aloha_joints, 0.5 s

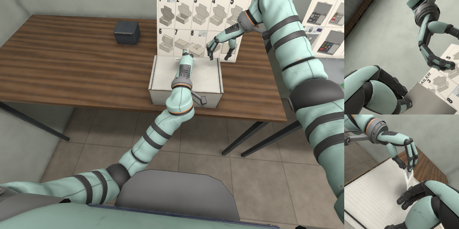R joints 70 26 -19 56 117 -120 -19, 592 -119 185, -7 0 -100, 0 100 0, 40, tips 13 13 105, 18 66 106, 4 66 106. L joints 22 -7 -32 101 -58 -49 69, 557 1 197, 88 5 -47, -47 5 -88, 0, tips 13 -34 103, 18 -42 104, 3 -42 105. Torso joints 241. Base. Head 6 54. Camera 130 6 568, 47 6 -88, 10 -100 -1
[0.393, -0.118, -0.551, 1.768, -1.015, -0.858, 1.210, 0.00, 0.013, -0.034, 0.103, 0.018, -0.042, 0.104, 0.003, -0.042, 0.105, 1.216, 0.450, -0.328, 0.972, 2.048, -2.092, -0.328, 0.50, 0.013, 0.013, 0.105, 0.018, 0.066, 0.106, 0.004, 0.066, 0.106, 0.241, 0.000, 0.000, 0.000, 0.098, 0.949]

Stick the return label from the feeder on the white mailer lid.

[0.415, -0.104, -0.585, 1.737, -1.021, -0.899, 1.271, 0.00, 0.013, -0.041, 0.100, 0.017, -0.036, 0.102, 0.003, -0.038, 0.102, 1.250, 0.420, -0.326, 0.893, 2.027, -2.085, -0.380, 0.51, 0.013, 0.012, 0.104, 0.018, 0.066, 0.106, 0.004, 0.066, 0.106, 0.241, 0.000, 0.000, 0.000, 0.099, 0.948]
